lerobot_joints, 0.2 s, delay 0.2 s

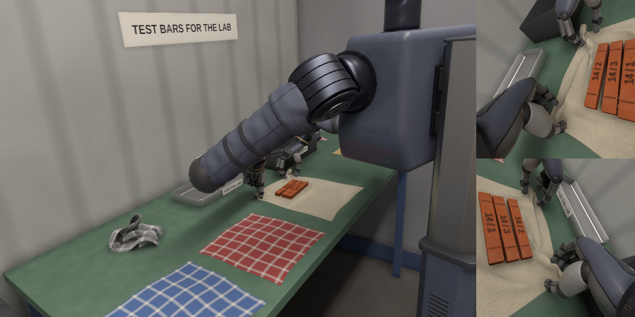R joints 40 30 -44 73 72 -61 -44, 590 -157 15, 0 1 -100, 46 89 1, 31, tips 15 22 124, 21 69 126, 4 66 125, -13 66 122, -28 68 109. L joints 49 29 -77 94 29 -56 44, 540 39 15, 0 0 -100, -89 46 0, 19, tips 15 -22 125, 15 -70 126, 6 -43 75, -10 -40 66, -22 -39 60. Torso joints 759. Base. Camera -385 728 530, 79 -52 -31, -57 -81 -9
{"right_j1.pos": 40.2, "right_j2.pos": 30.0, "right_j3.pos": -44.0, "right_j4.pos": 72.8, "right_j5.pos": 71.5, "right_j6.pos": -61.0, "right_j7.pos": -44.2, "right_grip.pos": 32, "right_thumb_x.pos": 15.0, "right_thumb_y.pos": 22.1, "right_thumb_z.pos": 124.5, "right_index_x.pos": 21.5, "right_index_y.pos": 69.5, "right_index_z.pos": 126.2, "right_middle_x.pos": 4.0, "right_middle_y.pos": 66.3, "right_middle_z.pos": 125.2, "right_ring_x.pos": -12.7, "right_ring_y.pos": 66.3, "right_ring_z.pos": 121.8, "right_little_x.pos": -27.7, "right_little_y.pos": 67.8, "right_little_z.pos": 109.1, "left_j1.pos": 49.4, "left_j2.pos": 28.7, "left_j3.pos": -76.7, "left_j4.pos": 94.3, "left_j5.pos": 29.2, "left_j6.pos": -56.3, "left_j7.pos": 44.4, "left_grip.pos": 20, "left_thumb_x.pos": 14.6, "left_thumb_y.pos": -22.3, "left_thumb_z.pos": 124.8, "left_index_x.pos": 15.1, "left_index_y.pos": -70.2, "left_index_z.pos": 125.9, "left_middle_x.pos": 6.1, "left_middle_y.pos": -43.5, "left_middle_z.pos": 74.5, "left_ring_x.pos": -9.8, "left_ring_y.pos": -40.2, "left_ring_z.pos": 66.2, "left_little_x.pos": -21.6, "left_little_y.pos": -38.9, "left_little_z.pos": 59.8, "t1.pos": 758.5, "forward.pos": 0.0, "left.pos": 0.0, "turn_left.pos": 0.0}

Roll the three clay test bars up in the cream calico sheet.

{"right_j1.pos": 40.1, "right_j2.pos": 29.8, "right_j3.pos": -44.1, "right_j4.pos": 72.1, "right_j5.pos": 71.6, "right_j6.pos": -61.0, "right_j7.pos": -44.7, "right_grip.pos": 16, "right_thumb_x.pos": 14.8, "right_thumb_y.pos": 29.6, "right_thumb_z.pos": 124.5, "right_index_x.pos": 20.6, "right_index_y.pos": 60.2, "right_index_z.pos": 125.2, "right_middle_x.pos": 4.0, "right_middle_y.pos": 58.2, "right_middle_z.pos": 125.2, "right_ring_x.pos": -12.7, "right_ring_y.pos": 56.9, "right_ring_z.pos": 121.8, "right_little_x.pos": -27.7, "right_little_y.pos": 59.6, "right_little_z.pos": 109.1, "left_j1.pos": 49.1, "left_j2.pos": 28.6, "left_j3.pos": -76.8, "left_j4.pos": 93.9, "left_j5.pos": 29.1, "left_j6.pos": -56.0, "left_j7.pos": 44.4, "left_grip.pos": 6, "left_thumb_x.pos": 14.6, "left_thumb_y.pos": -31.7, "left_thumb_z.pos": 123.9, "left_index_x.pos": 15.0, "left_index_y.pos": -59.8, "left_index_z.pos": 125.3, "left_middle_x.pos": 6.1, "left_middle_y.pos": -43.5, "left_middle_z.pos": 74.9, "left_ring_x.pos": -10.6, "left_ring_y.pos": -39.9, "left_ring_z.pos": 66.2, "left_little_x.pos": -21.3, "left_little_y.pos": -38.7, "left_little_z.pos": 60.2, "t1.pos": 758.1, "forward.pos": 0.0, "left.pos": 0.0, "turn_left.pos": 0.0}
